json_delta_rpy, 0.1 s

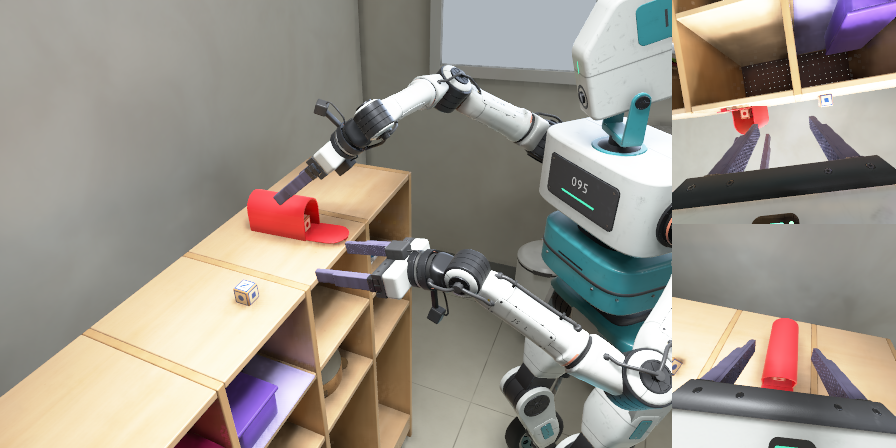R 698 -232 116, 57 -50 -65, -66 -75 0, 104. L 671 -3 57, 63 -74 -22, 76 65 0, 92. Camera 869 799 639, -21 -83 -52, -96 29 -8

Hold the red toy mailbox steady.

{"left": {"position": {"x": -10.4, "y": -18.2, "z": -1.5}, "rotation": {"roll": 0.2, "pitch": 0.2, "yaw": 1.2}}}
